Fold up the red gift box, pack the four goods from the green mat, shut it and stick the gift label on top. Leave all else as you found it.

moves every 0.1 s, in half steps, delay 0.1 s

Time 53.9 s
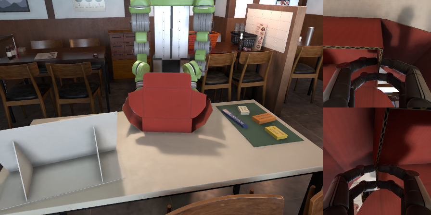C526 R474642514506585448600492499004t519489631i518509631m482507627r482492626e465616618 L535645517497587450600500495000t518508630i518494629m482494628r482505628e558610620

R468408526524500498500t500494500i500508500m500509503r500491503
R453422522524500498500t500491500i500509500m500512502r500488502
R425448513522500496500t500487501i500513500m500515502r500485502
R401472505517498495500m500511501r500489501
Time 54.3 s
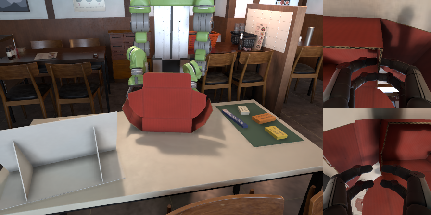C526 R467625520507592461600492498020t519482631i518518631m482517630r482482629e464608610 L535645517497587450600500495000t518508630i518494629m482494628r482505628e558610620

R389484503515498495500r500495501
R389490503515498495500
R399508503515498493500
R417534502515498491500t499500499
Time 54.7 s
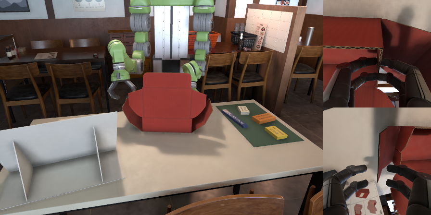C526 R446621522511595472599488499039t519472631i518528631m482527631r482472631e455601603 L535645517497587450600500495000t518508630i518494629m482494628r482505628e558610620

R447568499514498487500
R475596498512498486500t500500499
R496612499506498485500
R508606497500498488500
